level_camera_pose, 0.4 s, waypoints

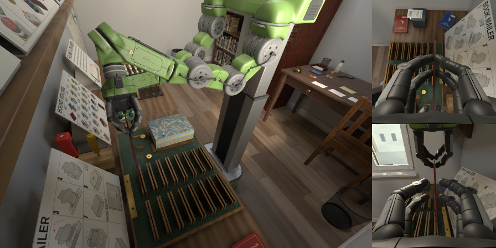R -194 399 468, 41 -1 -91, -91 1 -41, 20, tips 19 -18 146, 18 18 146, -18 18 146, -18 -18 147. L -149 347 361, 25 79 -56, -92 0 -40, 0, tips 18 6 146, 18 -7 146, -18 -7 147, -18 10 146. Base. Camera 695, 3 66 75, 100 -5 0
R452600367541499409409501459020t500500500i500500500m500500500r500500500 L463587340525579444408500460000t500500500i500500500m500500500r500500500 B500500500

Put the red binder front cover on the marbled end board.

R454600359540500408408501460020i500500501 L463587341t500499499i500503499m500505498r500495498
